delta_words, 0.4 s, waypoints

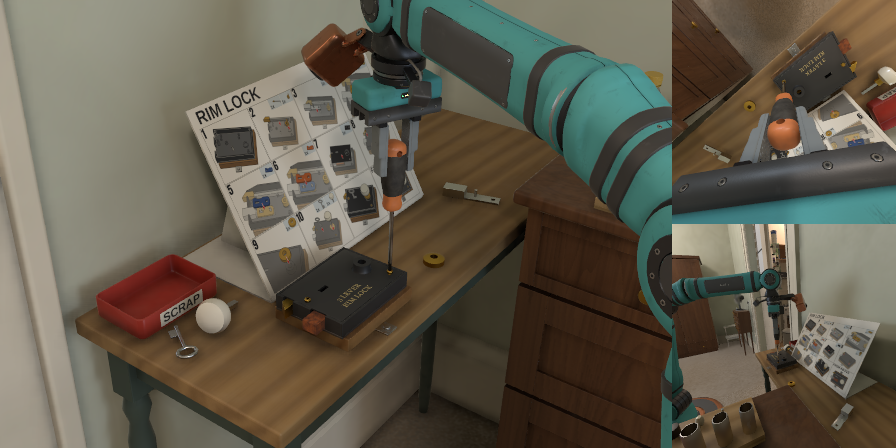R 82 501 1037, 0 100 1, -89 0 -47, 31. Base. Camera 725, 0 50 87, 100 -1 0

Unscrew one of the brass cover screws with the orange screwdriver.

R left 3 down 1 near 2 ccw 60 close 8 B500500500
